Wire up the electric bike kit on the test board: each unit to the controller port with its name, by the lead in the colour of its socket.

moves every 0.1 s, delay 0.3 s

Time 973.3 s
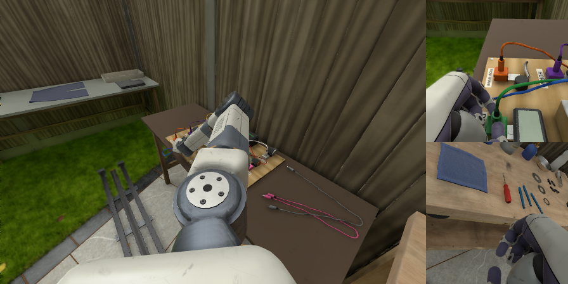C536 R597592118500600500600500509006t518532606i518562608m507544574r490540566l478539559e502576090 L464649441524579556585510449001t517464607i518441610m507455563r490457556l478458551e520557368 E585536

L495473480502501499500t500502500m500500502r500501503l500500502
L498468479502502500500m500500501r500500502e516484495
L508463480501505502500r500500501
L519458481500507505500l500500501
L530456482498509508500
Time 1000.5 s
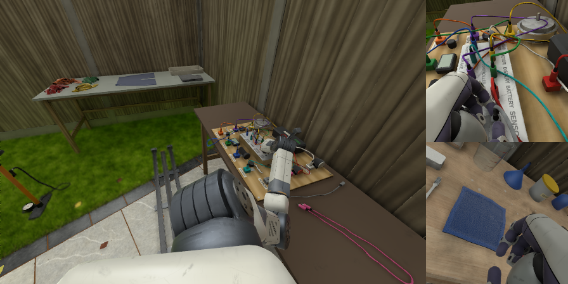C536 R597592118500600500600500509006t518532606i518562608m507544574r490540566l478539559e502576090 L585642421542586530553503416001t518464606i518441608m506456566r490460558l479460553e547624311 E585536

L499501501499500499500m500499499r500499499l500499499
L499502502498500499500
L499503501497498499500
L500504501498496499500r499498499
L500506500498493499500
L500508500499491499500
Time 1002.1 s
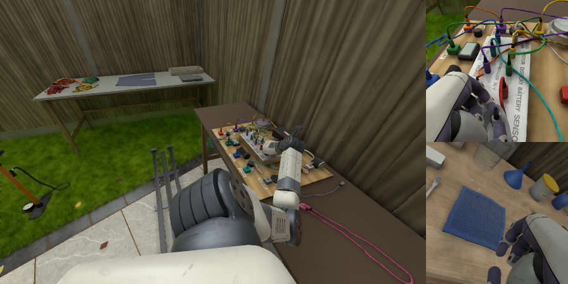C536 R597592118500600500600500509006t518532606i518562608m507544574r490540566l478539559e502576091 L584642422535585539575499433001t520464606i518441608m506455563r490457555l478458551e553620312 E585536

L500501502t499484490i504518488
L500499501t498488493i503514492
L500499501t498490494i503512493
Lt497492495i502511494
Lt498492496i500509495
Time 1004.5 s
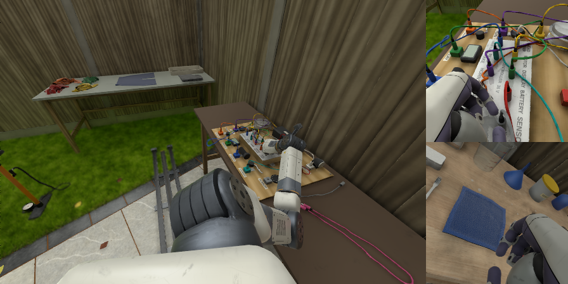C536 R597592118500600500600500509006t518532606i518562608m507544574r490540566l478539559e502576090 L582638419537584540575499433009t516470607i518438609m506455563r490457556l478459551e553621308 E585536

L502478483500515513500m500501504
L505482483500515514500m500501503r500501503l501501504e490506504
L506485481499515514500r500500502e483510509
L506488479499514514500r500500501e479510512
L507490477499515514500e478509512
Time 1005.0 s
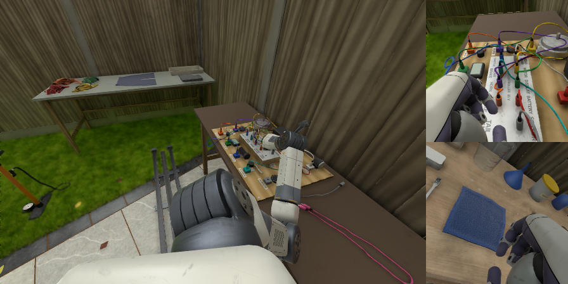C536 R597592118500600500600500509006t518532606i518562608m507544574r490540566l478539559e502576090 L579625410535586537562508422007t517469607i518437608m506456572r490459564l478460558e550625303 E585536

L508492475499515514500e479508511
L508493474499515514500e485506508
L508494473498515514500e491504502
L508495473498514514500
L508497472499514514500
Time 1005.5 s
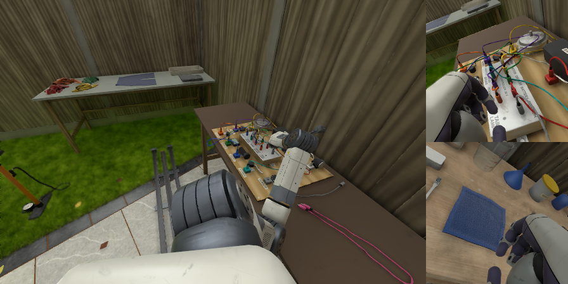C536 R597592118500600500600500509006t518532606i518562608m507544574r490540566l478539559e502576090 L582619399521593529537520409007t517469607i518437608m506457574r490460566l479461559e541629308 E585536

L509498471499515514500
L509499471499515514500
L509500471499515514500
L508502471499514514500
L509503471498514514500
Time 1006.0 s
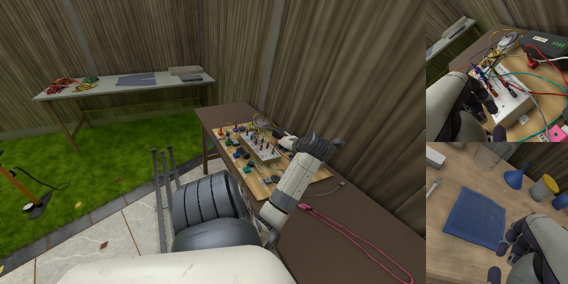C536 R597592118500600500600500509006t518532606i518562608m507544574r490540566l478539559e502576090 L585617385505597524508524403007t517469607i518437608m506457574r490460566l479461559e538631308 E585536

L509505471498515514500
L509507471499515514500e495503500
L509509471499515514500e491503505
L509512471499515514500e491503505
L509516472498514514500
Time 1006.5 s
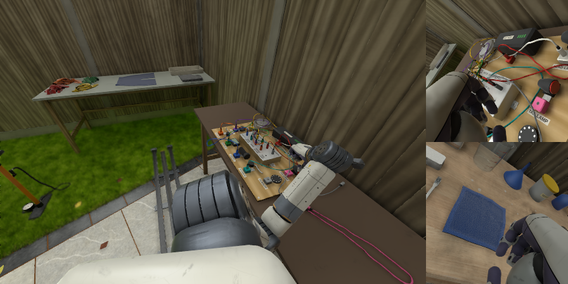C536 R597592118500600500600500509006t518532606i518562608m507544574r490540566l478539559e502576090 L589618370487596524478520405007t517469607i518437608m506457574r490460566l479461559e536632306 E585536

L508524473498514514500
L508530474499514513500
L507536479499512511500
L505539483499510509500
L504536488499508507500
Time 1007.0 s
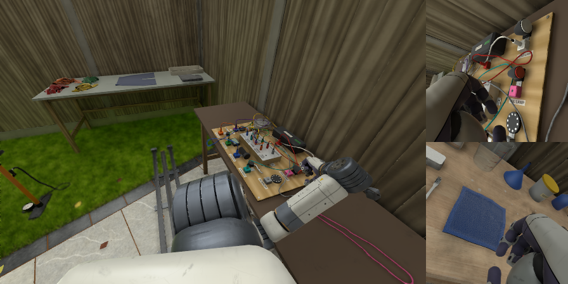C536 R597592118500600500600500509006t518532606i518562608m507544574r490540566l478539559e502576090 L593625356470592527451510413007t517469607i518437608m506457574r490460566l479461559e533634306 E585536

L503529490499506506500
L502516495
L501506498500501501500
L500501500
hold
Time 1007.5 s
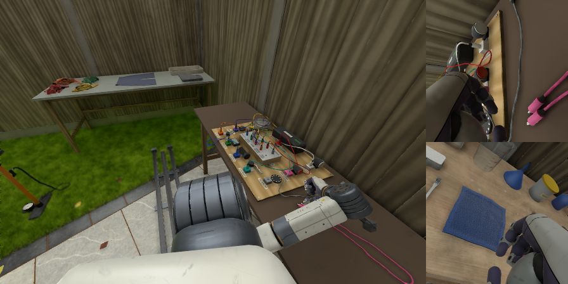C536 R597592118500600500600500509006t518532606i518562608m507544574r490540566l478539559e502576090 L595642348461587532437500422007t517469607i518437608m506457574r490460566l479461559e526637302 E585536

hold
L501505501503501503500t500502500i500499500
L502511503507501507500
L503517504510502512500i500499500
L504520505512502514500
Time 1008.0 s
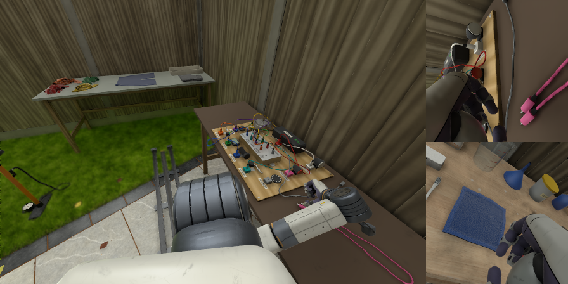C536 R597592118500600500600500509006t518532606i518562608m507544574r490540566l478539559e502576090 L595643348461586532436500423007t517469607i518437608m506457574r490460566l479461559e525637301 E585536

L504521504511503513500
L504521503510502511500
L502518502506501507500
L501515501503501503500
L499512499
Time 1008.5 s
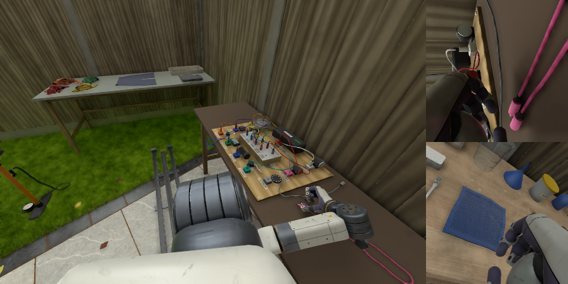C536 R597592118500600500600500509006t518532606i518562608m507544574r490540566l478539559e502576090 L596652350447570548433500425010t517471607i518436608m506457574r490460566l479461559e526637303 E585536

L498510498
L498506498500500500500
hold
Lt501499500
hold
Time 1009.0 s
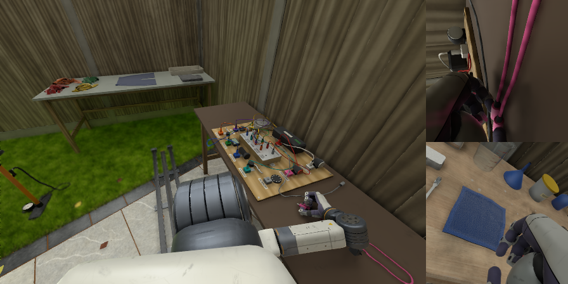C536 R597592118500600500600500509006t518532606i518562608m507544574r490540566l478539559e502576090 L596657351444565551433501426011t517471607i518434608m506457574r490460566l479461559e525637303 E585536

Lt502499500i500503499
L499504499
hold
L499505499i500502499
Lt501497499i500504499m500500499r500500499l500500499
Lt502495498i501506498m500500497r500500497l500500497
